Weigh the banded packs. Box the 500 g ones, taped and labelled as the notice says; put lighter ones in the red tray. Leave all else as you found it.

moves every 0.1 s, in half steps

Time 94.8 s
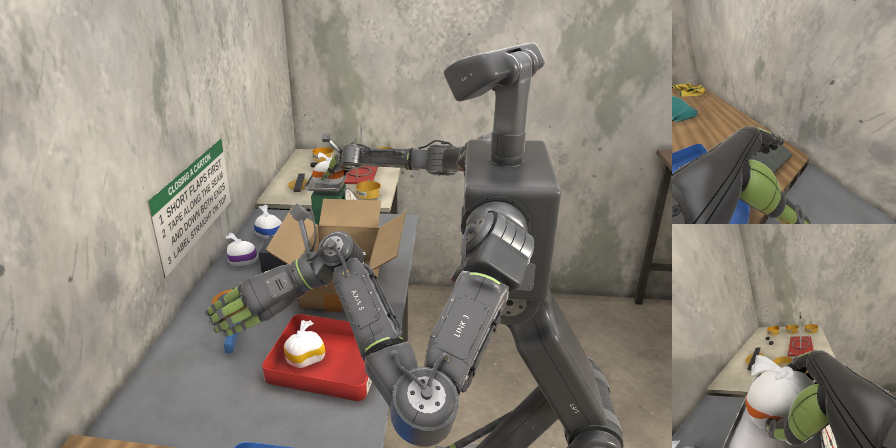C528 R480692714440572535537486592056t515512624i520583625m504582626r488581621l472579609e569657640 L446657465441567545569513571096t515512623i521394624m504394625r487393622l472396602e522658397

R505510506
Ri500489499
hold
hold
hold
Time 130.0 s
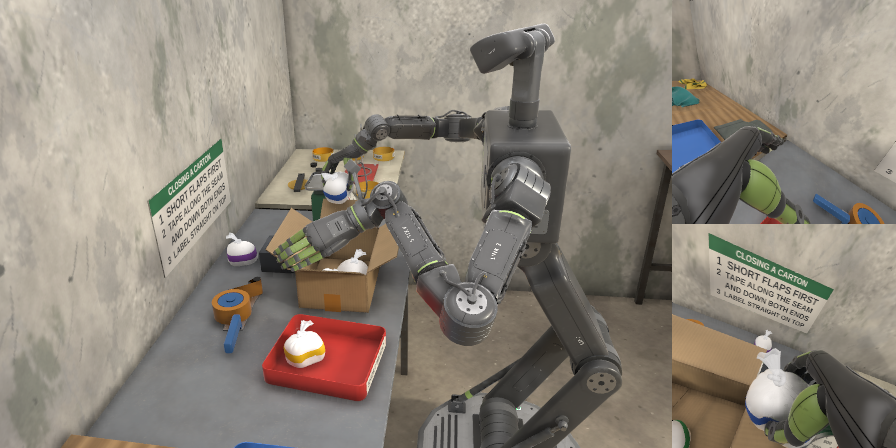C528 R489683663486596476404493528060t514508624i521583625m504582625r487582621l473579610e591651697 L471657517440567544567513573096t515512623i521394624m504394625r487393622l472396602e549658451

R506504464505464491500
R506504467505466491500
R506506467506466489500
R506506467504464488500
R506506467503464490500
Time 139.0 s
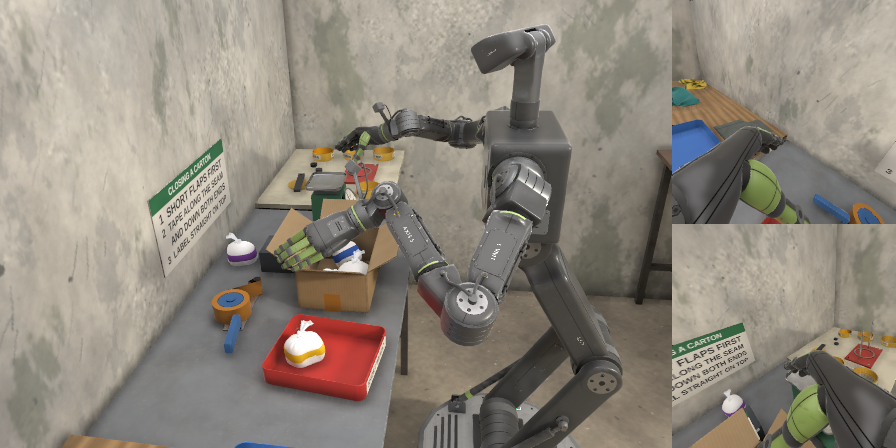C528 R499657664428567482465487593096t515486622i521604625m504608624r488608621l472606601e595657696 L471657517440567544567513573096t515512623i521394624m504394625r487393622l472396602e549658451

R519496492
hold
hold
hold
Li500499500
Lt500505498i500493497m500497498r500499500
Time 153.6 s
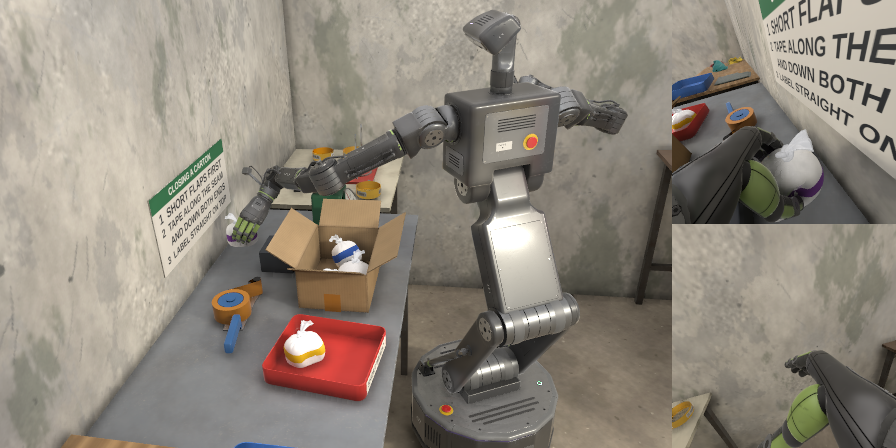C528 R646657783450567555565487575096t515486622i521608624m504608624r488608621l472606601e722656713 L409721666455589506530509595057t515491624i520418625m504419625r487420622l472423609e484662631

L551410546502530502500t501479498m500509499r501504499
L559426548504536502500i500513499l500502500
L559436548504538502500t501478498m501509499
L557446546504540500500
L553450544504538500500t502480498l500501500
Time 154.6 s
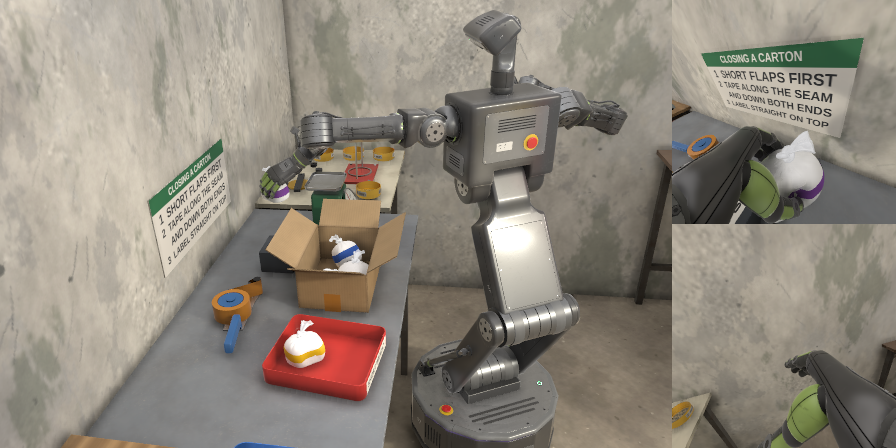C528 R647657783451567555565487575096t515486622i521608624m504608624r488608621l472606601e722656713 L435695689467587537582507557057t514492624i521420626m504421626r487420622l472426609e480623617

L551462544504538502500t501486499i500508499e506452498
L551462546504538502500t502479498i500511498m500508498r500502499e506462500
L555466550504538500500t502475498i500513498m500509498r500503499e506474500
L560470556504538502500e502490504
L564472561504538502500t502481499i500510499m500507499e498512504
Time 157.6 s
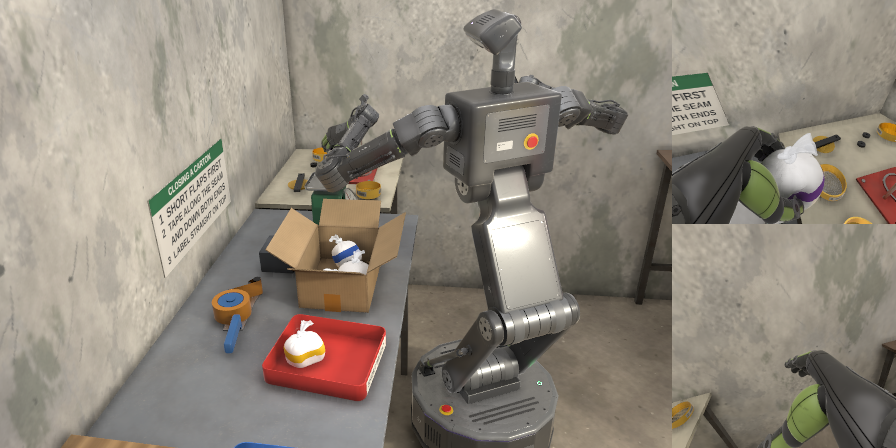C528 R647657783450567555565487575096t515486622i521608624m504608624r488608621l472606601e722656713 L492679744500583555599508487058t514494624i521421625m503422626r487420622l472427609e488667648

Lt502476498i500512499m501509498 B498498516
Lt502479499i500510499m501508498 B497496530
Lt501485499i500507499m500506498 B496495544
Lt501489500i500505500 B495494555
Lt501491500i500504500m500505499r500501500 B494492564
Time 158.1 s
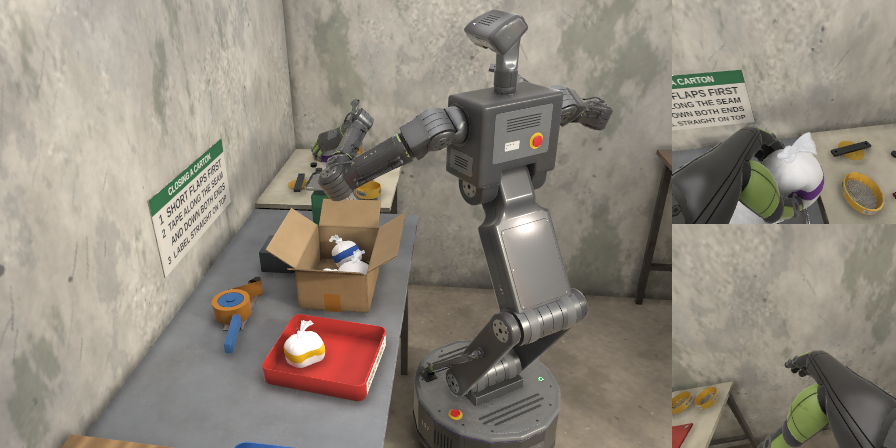C528 R628657786443567547553487584096t515486622i521608624m504608624r488608621l472606601e715656725 L481678724492583555600508502056t514493624i521421626m503422626r487420622l472427609e490667632

Lt501492500 B494491571
Lt502488500i500507499 B494491574
Lt502481499i500509499m501508498r501502500 B494492574
Lt502475497i499513498m501509497r501503500 B494492570
Li499512498 B494492565
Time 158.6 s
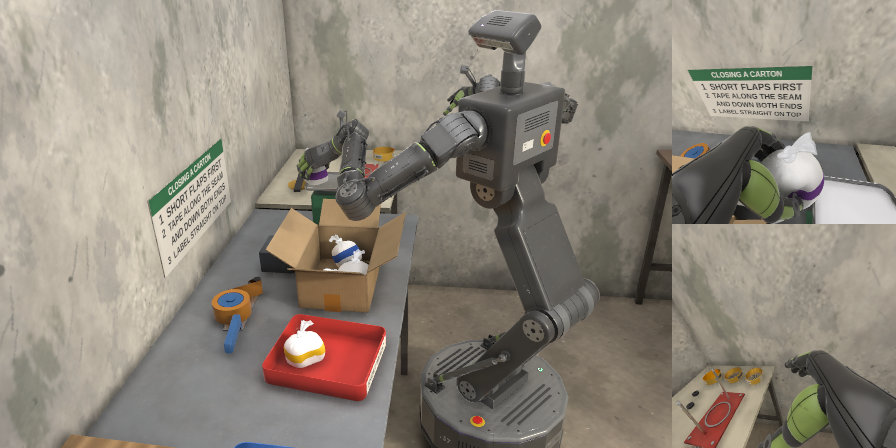C528 R595657783432567530529487595096t515486622i521608624m504608624r488608621l472606601e694656749 L470679685478583551595508529053t514491624i521423625m504423626r488421622l472427609e503667598

Lt502480499i499510499m500508498 B494493556
Lt502486499i500507499m500506498r500502499 B496495545
Lt501490500i500505500m500505499 B497497532
Lt501491500i500504500r500501500 B498498518
Lt501492500i500504500m500505499
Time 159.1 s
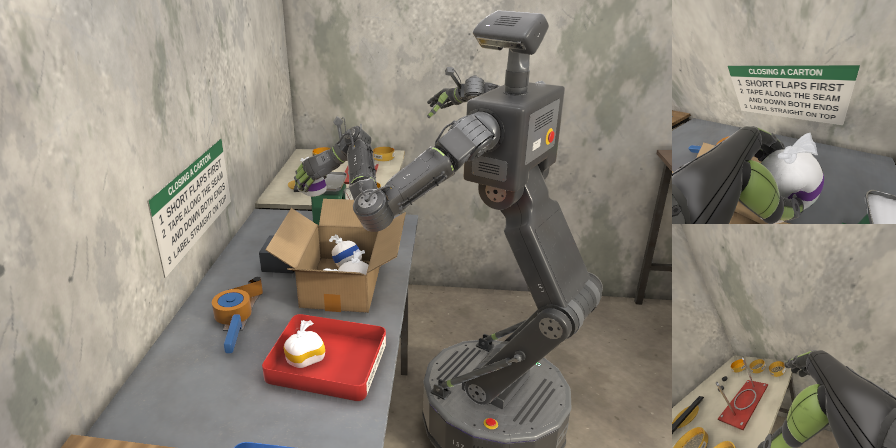C528 R580657779429567521517487598096t515486622i521608624m504608624r488608621l472606601e680656759 L468679665471583547591508541057t514494624i521421626m504422626r487420622l472427609e515667581

Lr500501500l501501500
Lt502486500i500507499m501506498
Lt502480499i500509499m501508498r500502500
Lt502479499i500510499
hold
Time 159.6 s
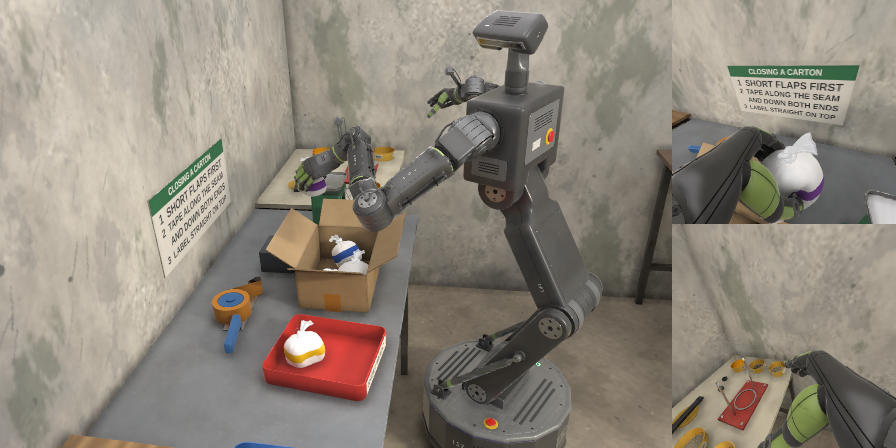C528 R580657779429567521517487598096t515486622i521608624m504608624r488608621l472606601e681656759 L469678665471583547591508541055t514492624i521422626m504422626r487421622l472427609e514667581

Lt502483499i500508499m500507498
Lt501487499i500506499m500506498
Lt501489500i500505500m500505499
Lt501491500i500504500r500501500
Lt501489500i500505499
Lt502484500i500508499m500507499r500502500
Lt502481499i499509499m500508498 E493501
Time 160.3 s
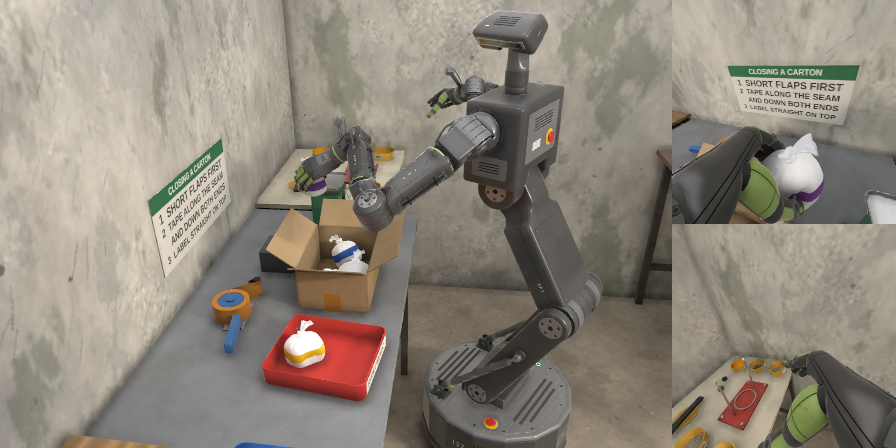C528 R580657779429567521517487598096t515486622i521608624m504608624r488608621l472606601e681656759 L468679665471583547591508541058t514494624i521421626m504422626r487421622l472427609e514667581

E471502
E439503
E407504
E385505
E379506
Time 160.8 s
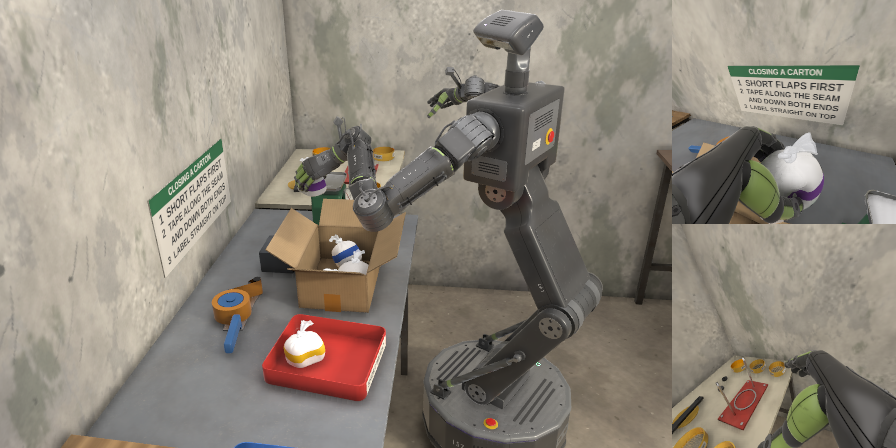C528 R580657779429567521517487598096t515486622i521608624m504608624r488608621l472606601e681656759 L468679665471583547591508541055t514492624i520422626m503423626r487421622l472427609e514667581

E392505
E421504
hold
hold
hold
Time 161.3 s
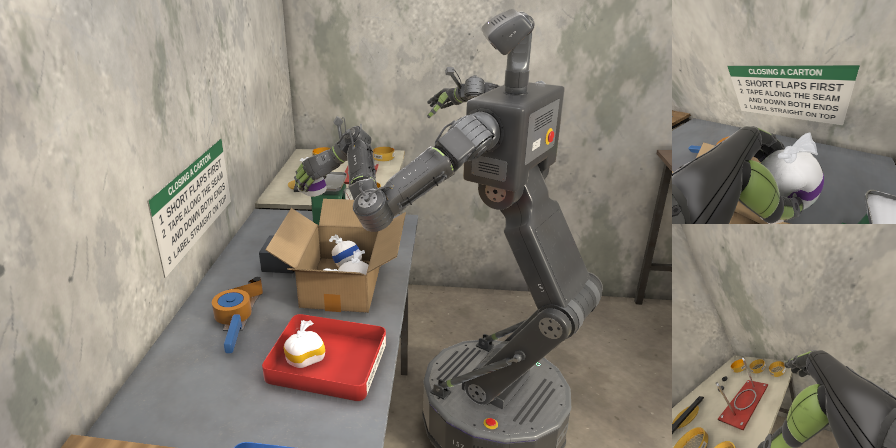C528 R580657779429567521517487598096t515486622i521608624m504608624r488608621l472606601e681656759 L469679665471583547591508541055t514492624i520422626m503423626r487421622l472427609e514667581

hold
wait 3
Lt502484499m501506498
L505496509t501488500i500505499m501505499
L510498533t501490500
L515500556500508500500i500504499
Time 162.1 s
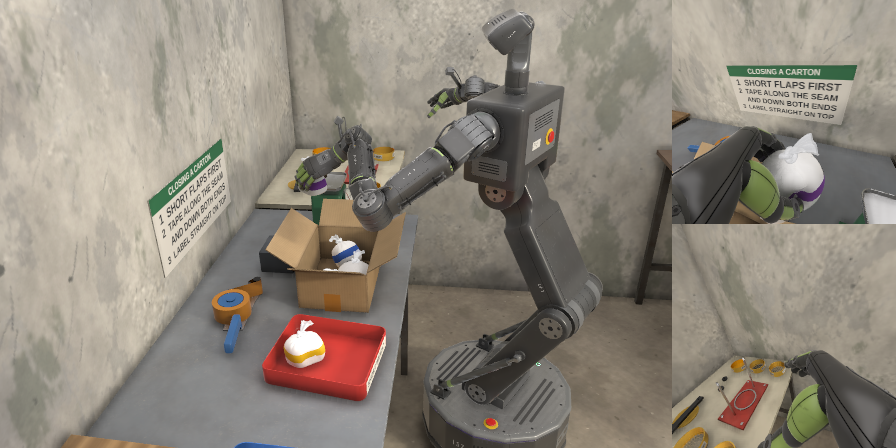C528 R580657779429567521517487598096t515486622i521608624m504608624r488608621l472606601e681656759 L469679667471583547591508541056t514493624i520422626m504422626r487421622l472427609e514668584

L519502570500520502500t502486499i500507499
L519504570502530502500t502479499i500510499m500508498r501503499
L518504564502534502500t502473497i500513498m500510497
L515504556502534502500t502476498m500509498e496498513
L513506551502536502500t502481498i500509499m500507498r500502500
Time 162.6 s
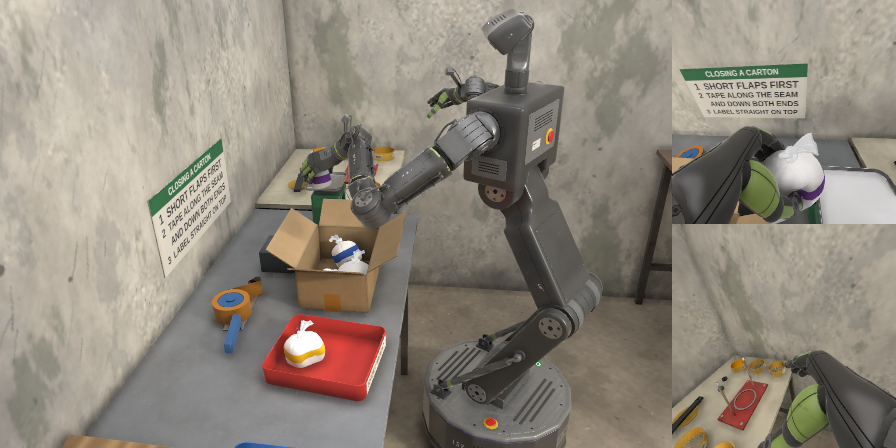C528 R580657779429567521517487598096t515486622i521608624m504608624r488608621l472606601e681656759 L474681687483583554598509516052t514490624i521423625m504423626r488421622l472427609e513671593

L510506549502536504500t502487499i500506500m500506499r500501500
L512510547502536502500t501489500i500504500m500505499
L512512547504534501500t501491500i500504500m500505499
L510512547504534501500t501491500m500505499r500501500
L510516545502532502500t502489500
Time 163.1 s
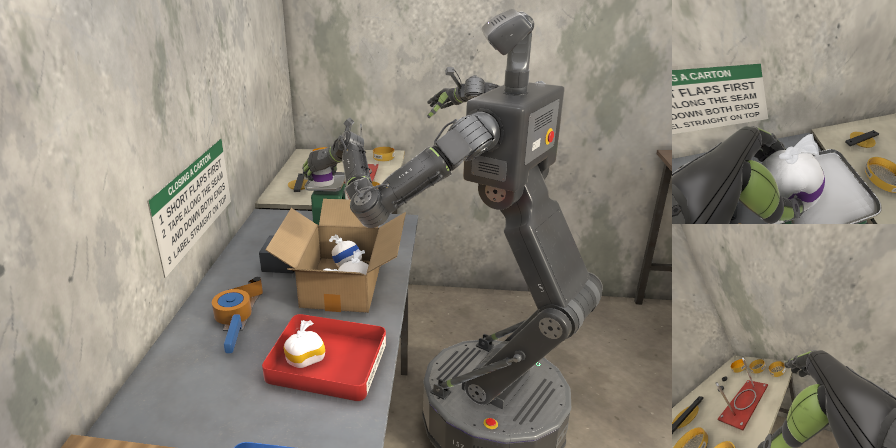C528 R580657779429567521517487598096t515486622i521608624m504608624r488608621l472606601e681656759 L477685701501581558598511484058t513494624i521421626m504422626r487421622l472427609e513671595

L510518543502528502500t502483499i500508499m500506498
L509522541502524502500t502478498i500511498m500508498r500502500
L509524539500518502500t502478498
L510526531500510500500t502481499i500509499e501506524
L509524521t502486500i500506500m500506499e502506518
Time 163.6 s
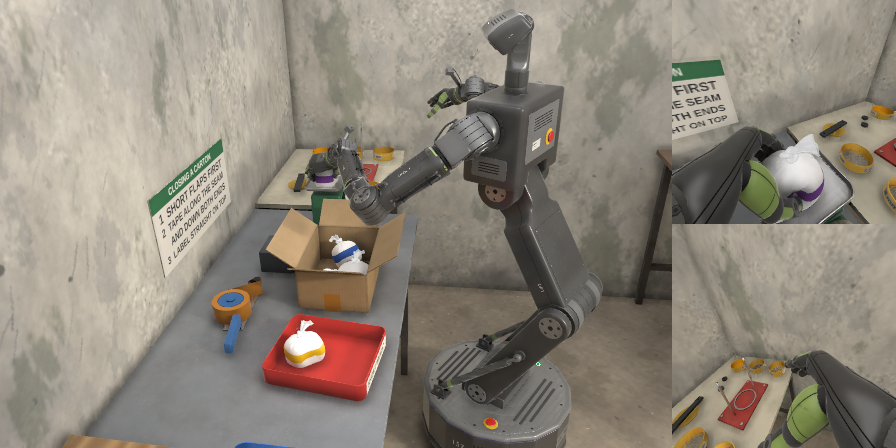C528 R580657779429567521517487598096t515486622i521608624m504608624r488608621l472606601e681656759 L480692712511581557593512465054t513492624i521423625m504423626r487421622l472427609e513673601

L506520511t502489500i500504500m500505499
L502510504t502490500
Lt502491500i500504499m500504499
Lt502489500
Lt502485500i500507499m501506499
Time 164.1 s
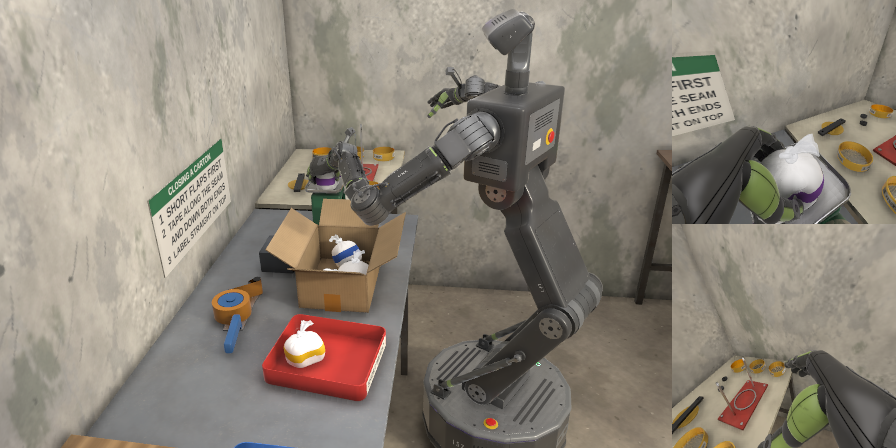C528 R580657779429567521517487598096t515486622i521608624m504608624r488608621l472606601e681656759 L480695714511581558593512465058t514494624i521421625m504422626r487421622l472427609e514673603

Lt502480499i500510499m501508498
L502496498t502476498i500511499r500503499
Lm500508498
hold
Lr500502500
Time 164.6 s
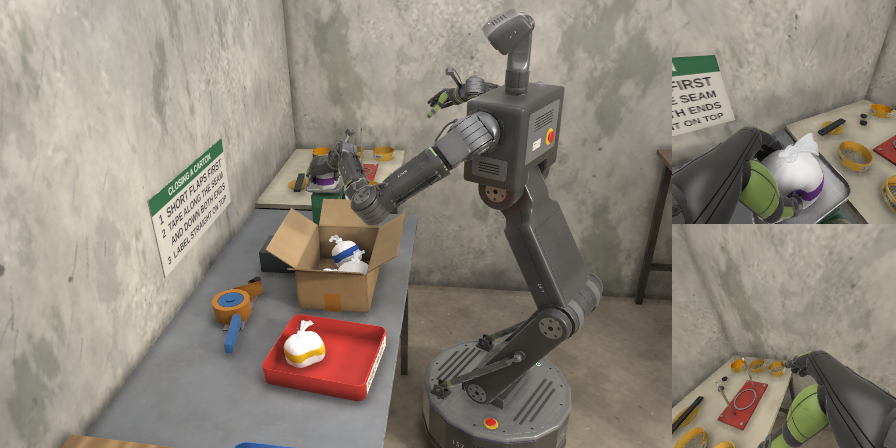C528 R580657779429567521517487598096t515486622i521608624m504608624r488608621l472606601e681656759 L481694714511581557593512465053t514491624i521423625m504423625r487422621l472427609e513673603

hold
L500500500t502484500i500506500m500504500r500499500l500497500
Lt502501501i500490501m500489501r500487501l500487499
Lt502519498i500474498m500474499r500473499l498470493
Lt502523496i500471495m500470497r500477498l499471492
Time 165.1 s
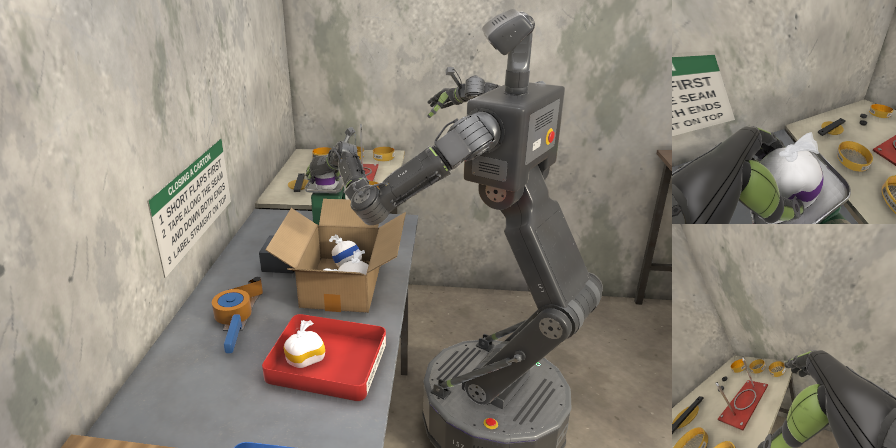C528 R580657779429567521517487598096t515486622i521608624m504608624r488608621l472606601e681656759 L481695714511581558593512465071t514497624i521411626m504412626r487408623l472413608e513673603

Lt501523495i500477495r500482497l501480492
Lt500511497i500490497m500489497r500491498l501491495
Lt500503499m500497499r500494499
hold
hold
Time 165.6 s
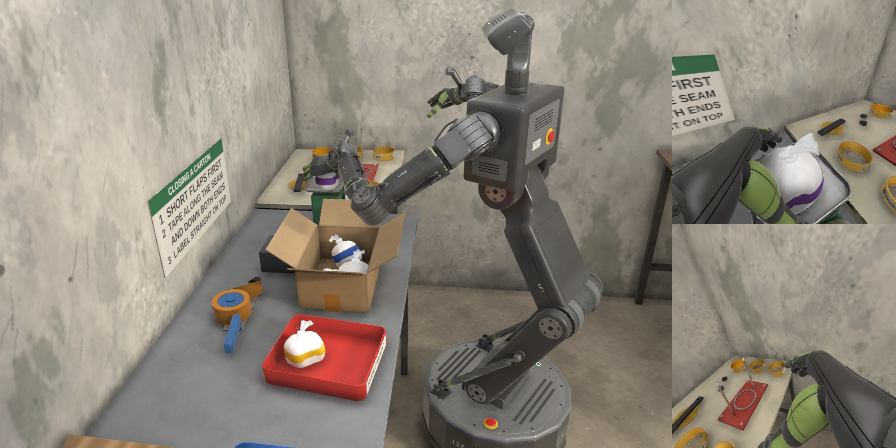C528 R580657779429567521517487598096t515486622i521608624m504608624r488608621l472606601e681656759 L480695714511581558593512465096t515517620i521389621m504390623r487389620l472392600e514674603

hold
L502498498
hold
Lt500497502i500504503m500504503r500505502l500507504
Lt500489504i500511504m500511502r500513502l501512507
Li500512504m500512502
Lt500490502i500510502m500512500r500512500l500505503
Li500513500m500513500r500512500l500508503
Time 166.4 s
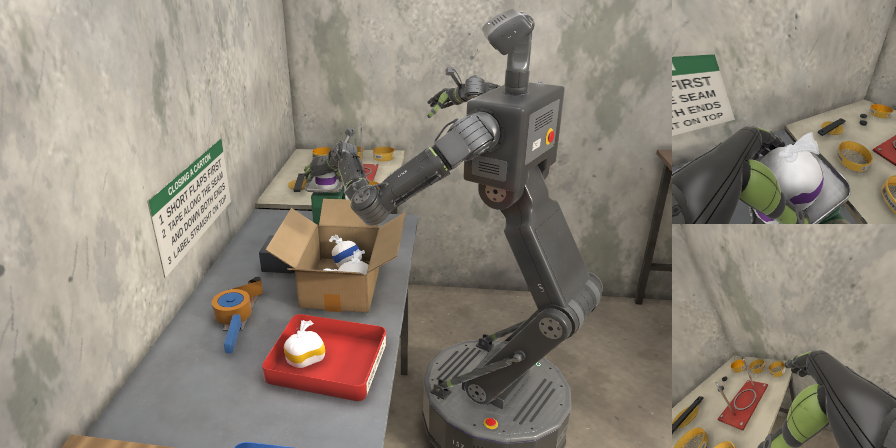C528 R580657779429567521517487598096t515486622i521608624m504608624r488608621l472606601e681656759 L481695714511581558593512465090t515506624i521401626m504402625r487402621l472403606e514674603

Li500511500m500512500r500513500l500510503
Lt500495500i500511500m500512500r500513500l500509502
Lt500487500i500511500m500511500r500506500l500508501
Lt500487500i500505500m500505500r500505500l500506500
Lt499488500i500504500m500504500r500504500l500505500
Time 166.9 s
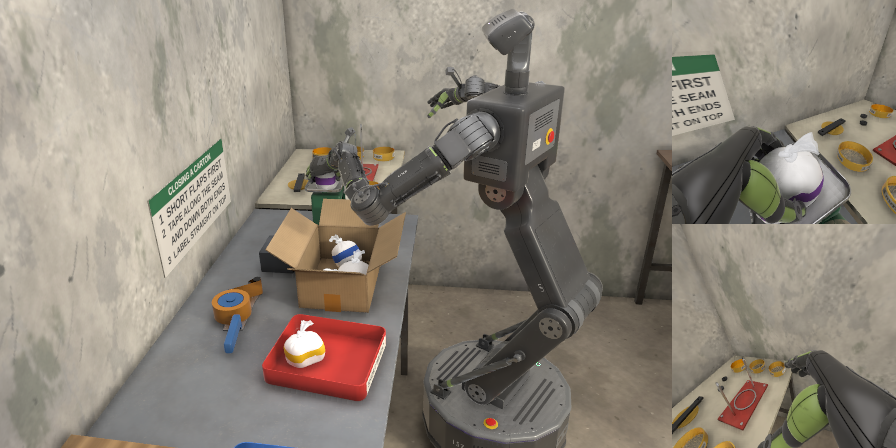C528 R580657779429567521517487598096t515486622i521608624m504608624r488608621l472606601e681656759 L481695714511581558593512465064t516497624i521417626m504418625r487418621l472416609e514674603

Lt500497500i500501500m500501500r500505500l500505500
Lt500489500i500506499m500504499r500505500
Lt501481499i500510499m500506499
Lt501476499i500512499m500507499l500501500
Lt501477498i500511499m500507499r500505500l500502500
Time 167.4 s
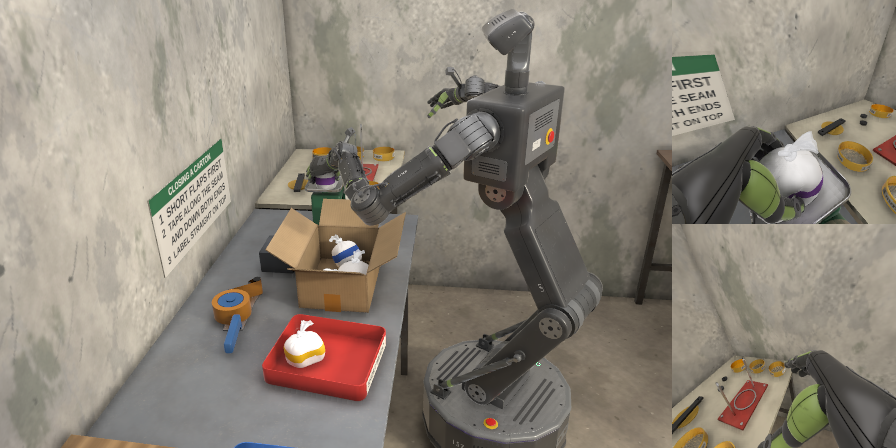C528 R580657779429567521517487598096t515486622i521608624m504608624r488608621l472606601e681656759 L481695714511581558593512465058t516493624i521420625m504420625r487420622l472421609e514674603

Lt500478498i500512499m500508499r500506500l500503500
Lt500478498r500507500l500504500
Li500512499m501508499r500503499
Lt501478498r500503499l500502500
Lt501478497m501508499l500502500
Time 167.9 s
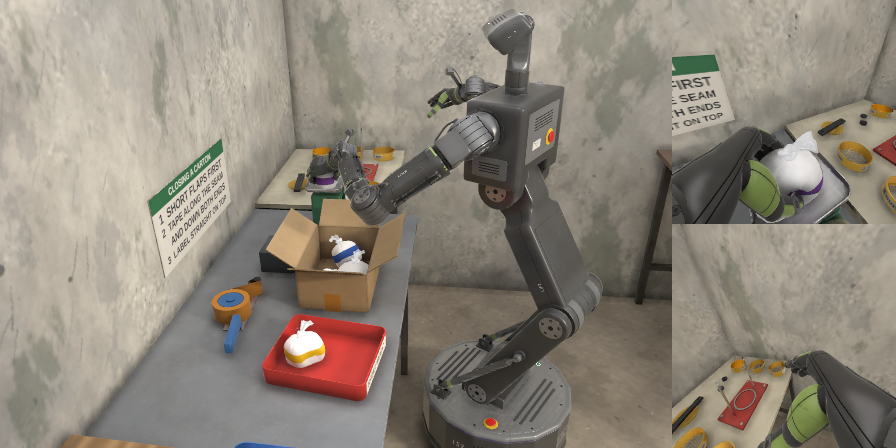C528 R580657779429567521517487598096t515486622i521608624m504608624r488608621l472606601e681656759 L481695714511581558593512465052t516490624i521423625m504423625r487422622l472426609e514674603

hold
Lt500480498r500502500
Lt500482498i500510499l500502500
Lt500485499i500508499m500506499
Lt500487499i500507499m500505499r500502500
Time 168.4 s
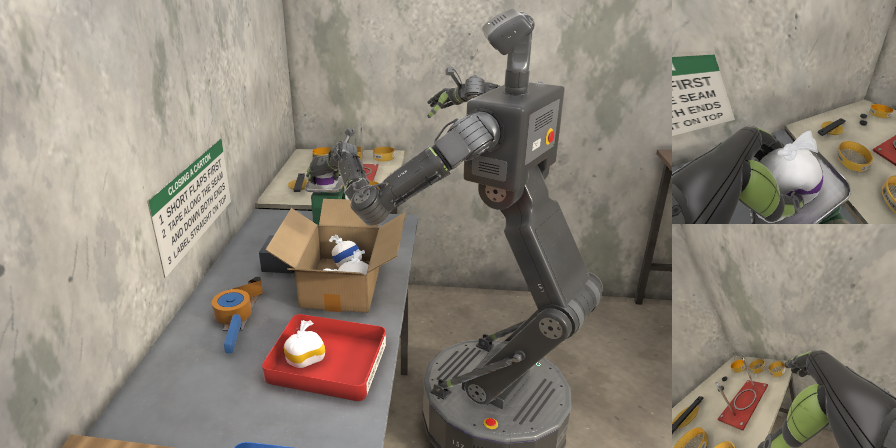C528 R580657779429567521517487598096t515486622i521608624m504608624r488608621l472606601e681656759 L481695714511581558593512465052t516490624i521423625m504423625r487421622l472427609e514674603

Lt500488499
Lt500486499
L499492494t500481498i500509499m500507499
L493476481500498500500t500478498i500511499m500508499r500503499
L485460462500492502500t500478498
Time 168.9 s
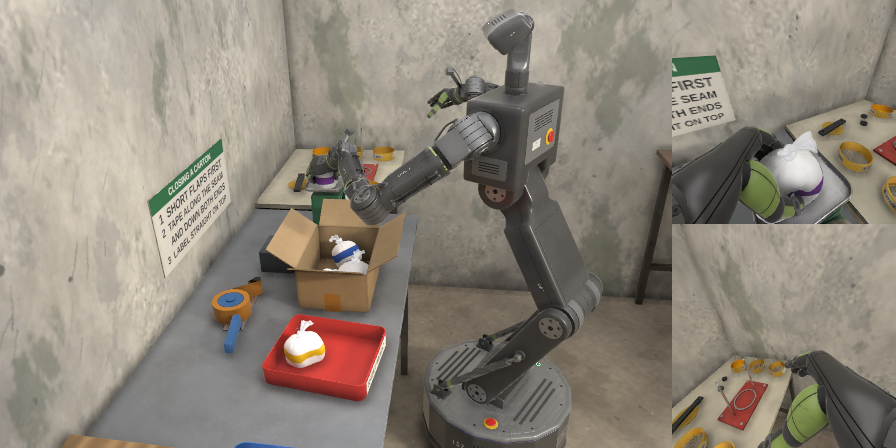C528 R580657779429567521517487598096t515486622i521608624m504608624r488608621l472606601e681656759 L480693713511581557593512465053t515491624i521423625m504424625r487422622l472427609e513673601

L476448441502484502500t501480498
L468448422502478500500t500483499i500508499m501506499r500502500l501501500
L462454408502472500500t499486499i500507499r500501500
L459464404500470500500t498489499i500505499m500505498r500501500
L462468406500472500500t500491500i500504500e502472439
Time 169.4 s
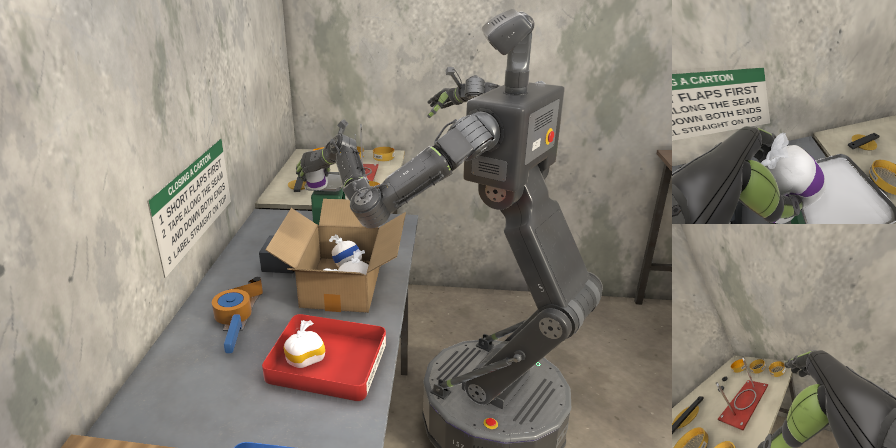C528 R580657779429567521517487598096t515486622i521608624m504608624r488608621l472606601e681656759 L472683695500580560598513483053t514491624i521424625m504423626r487423621l472428609e513668588

L462474412500476500500t501491500m500504499e502468441
L465482418500484500500t502487500i500506500m500505499e508470438
L468486425502490500500t502480499i499509499m500507499r500501500e511470442
L473486435t503473497i499512498m500509498r500502500e509466448
L479488448i499512498e507470461
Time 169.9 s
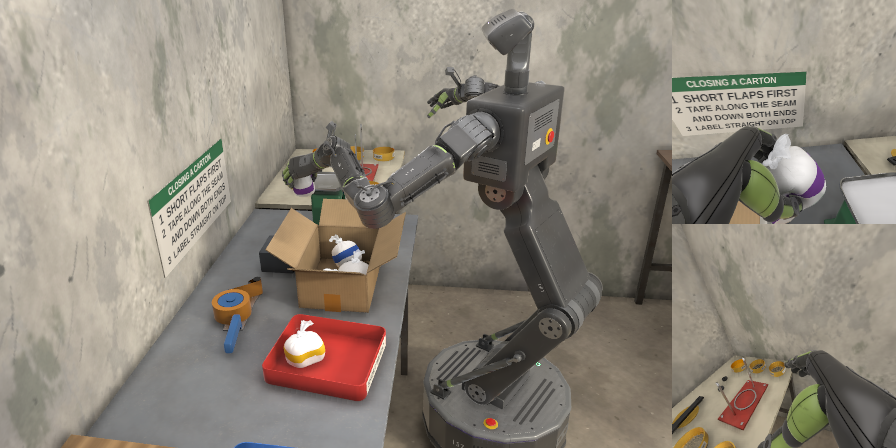C528 R580657779429567521517487598096t515486622i521608624m504608624r488608621l472606601e681656759 L461679672490580559599512500052t513491625i521424626m503424626r487423621l472428609e515660572

L490490471t503478497i500510498m501507498e504484481
L499494492t502484498i500508499l500502500e501498496
Lt502488499i500506499m501506498r500501500e498500502
Lt502491500i500504500m500505499
Lt502491500i500503500
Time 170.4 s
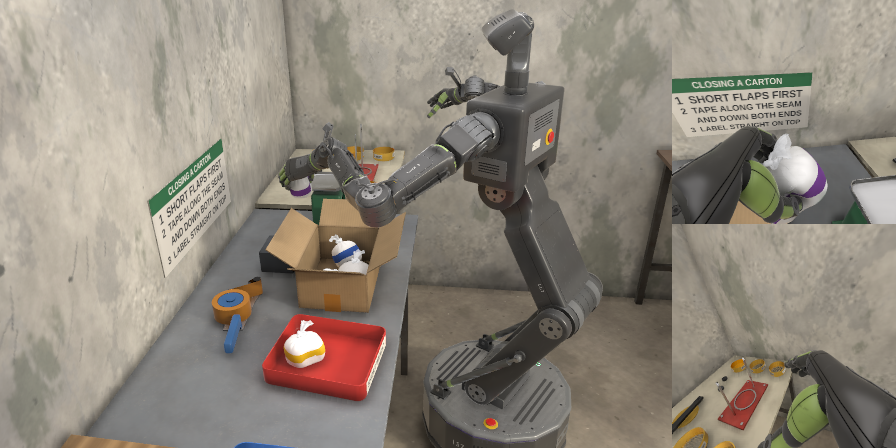C528 R580657779429567521517487598096t515486622i521608624m504608624r488608621l472606601e681656759 L459679669490580559599512500053t514492624i521424625m504424626r487424621l472429609e516658569

Lt502491500m500504499
Lt502488499i500505499m500505498
L504494498t502482499i500508499m500507498
Lt502476498i500511498m500508498r501502500
hold
Lt502480498i500508498
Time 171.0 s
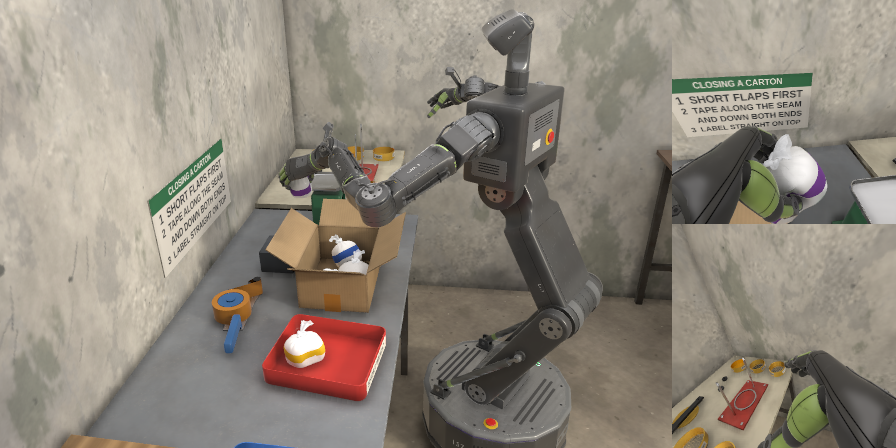C528 R580657779429567521517487598096t515486622i521608624m504608624r488608621l472606601e681656759 L459678668490580559599512500051t514491624i521425625m503424626r487424622l472429609e516657569

Lt502486499i499506500m501506499
Lt502490500i500504500m501505499r500501500
Lt502492500i500503500m501504499 B500500504
Lt502491500 B500500513
Lt501489499 B500500525
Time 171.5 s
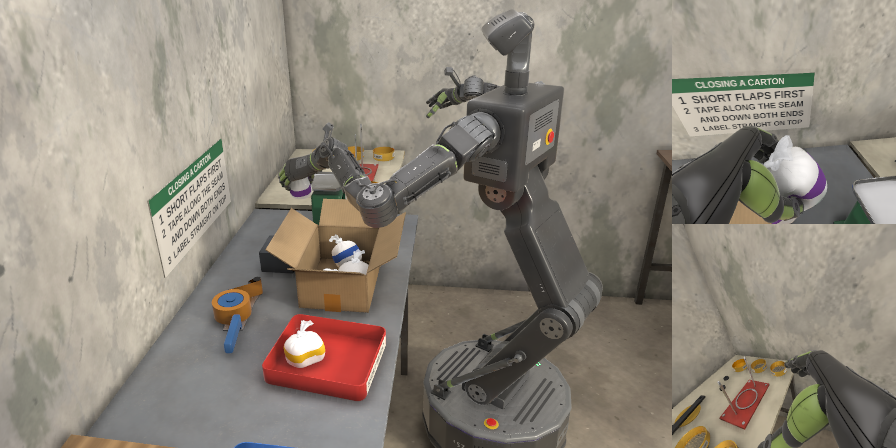C528 R578657778429567520515487598096t515486622i521608624m504608624r488608621l472606601e679656759 L459678666489580559599512501055t514494625i521424626m504424626r488424622l472430609e517658567

Lt502483499i499507499m500506498 B500500536
Lt502475498i499511498m500508498r500502500 B500501547
Lt502474497i499512498m500509498 B500501556
Lt502478498i500510499m500508498 B499500564
Lt502485498i500507499m500506498 B499500569
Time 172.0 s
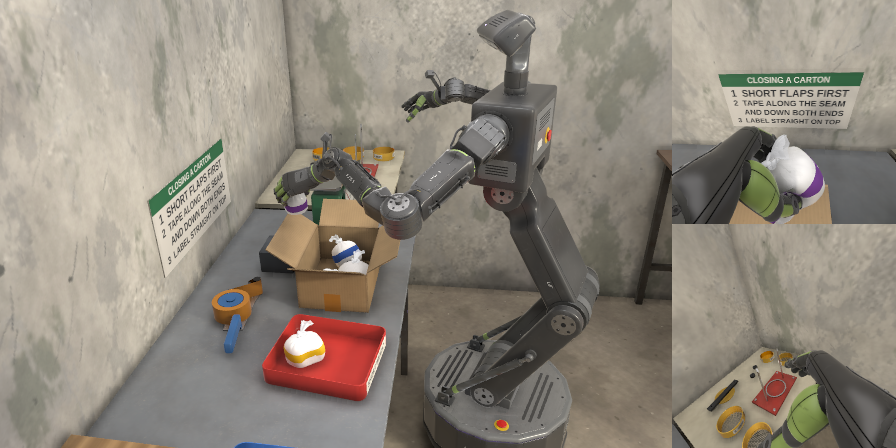C528 R556657769426567509500487599096t515486622i521608624m504608624r488608621l472606601e656656767 L457678639480580557598512517049t514489624i521426625m504425626r488424622l472429609e532657548

Lt502488499i500505499 B500501574
Lt502491500i500504500m500505499 B500501577
Lt502490500i500503500m500504499r500501500 B500500579
Lt502491500 B499500577
Lt502489500 B499501575
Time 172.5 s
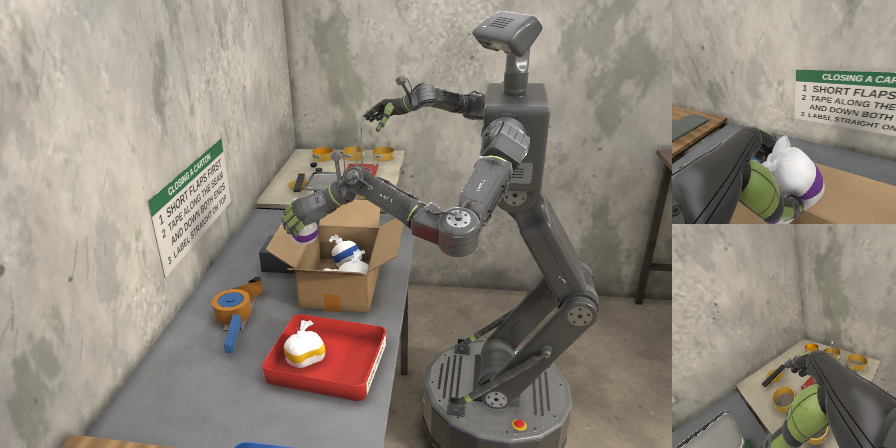C528 R520657742427567485469487594096t515486622i521608624m504608624r488608621l472606601e619656771 L465679587464580548588512547055t514494624i521424626m504424626r487424622l472430609e563657526

Lt502485499i500507499m501506498 B500501569
Lt502480498i500509498m501507498r500502499 B500500563
Lt502477498i500510498m500508498r500503499 B500500556
Lt502480498m500507498r500502499 B500501547
Lt502485499i500506499m500506498r500501500 B500501536
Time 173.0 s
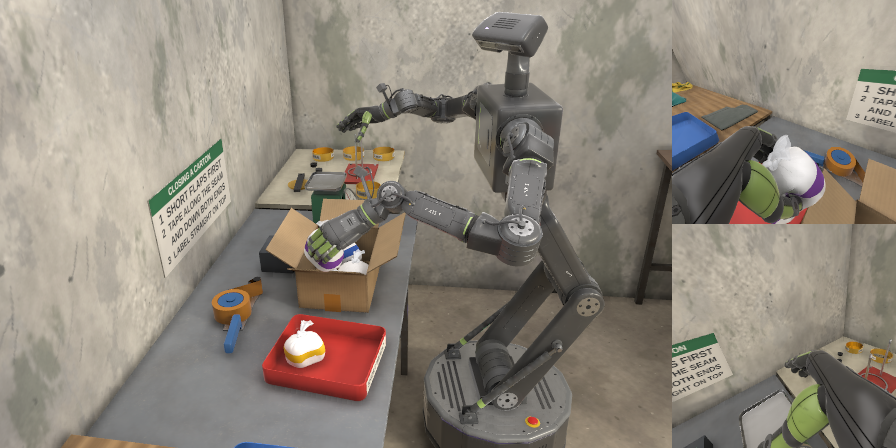C528 R500657715432567469448487585096t515486622i521608624m504608624r488608621l472606601e589656766 L482678553454580538575512565051t513491624i521426625m504425626r487424621l472430609e590657515

Lt502488500i500504500m500505499 B500500525
Lt502490500i500503500 B500500513
Lt502491500m500504499r500501500
hold
Lt502487499i499506499m501505498
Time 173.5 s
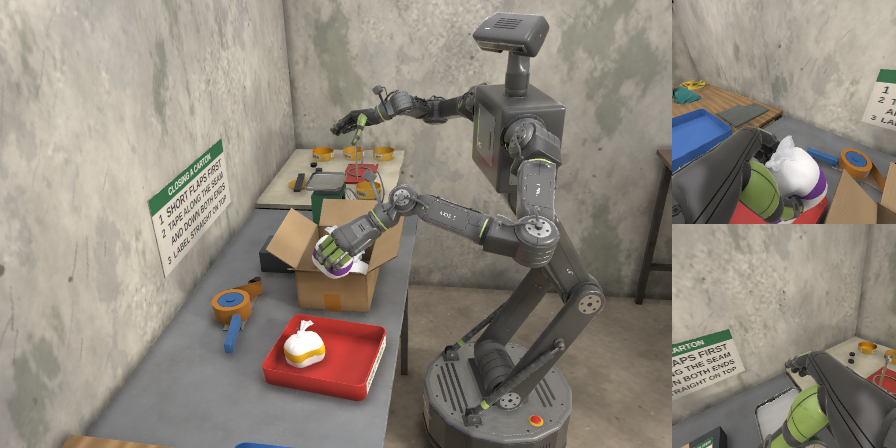C528 R497657709434567466444487582096t515486622i521608624m504608624r488608621l472606601e583656764 L486678546452580536572512569055t513494624i521424626m504424626r487424622l472430609e596657513

Lt502482499i499508499m501507498
Lt502477498i499510498m500508498r500502500
Lt502479498
Lt502483499i500507499m500506498
Lt502487499i500505499
Lt502489500i500504500m501504499
